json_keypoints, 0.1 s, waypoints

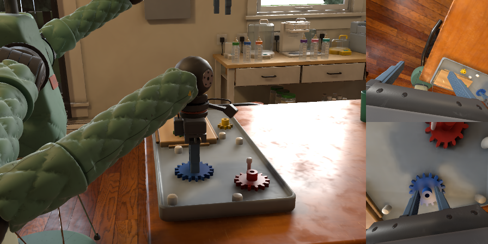R 481 -536 48, 0 0 -100, -22 -98 0, 36. L 786 88 367, 0 0 -100, 0 -100 0, 110. Camera 253 -1308 420, 24 92 -32, 96 -26 -3
{"right": {"points": [481.3, -536.5, 168.0, 486.9, -508.8, 48.0, 474.8, -563.8, 47.9]}, "left": {"points": [786.1, 87.6, 487.1, 786.0, 22.9, 367.0, 785.9, 152.9, 367.3]}}

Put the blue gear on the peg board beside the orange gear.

{"right": {"points": [481.0, -536.5, 168.0, 482.7, -526.8, 48.0, 478.4, -546.8, 48.0]}, "left": {"points": [786.0, 87.7, 487.1, 786.0, 22.9, 367.0, 785.9, 152.9, 367.2]}}
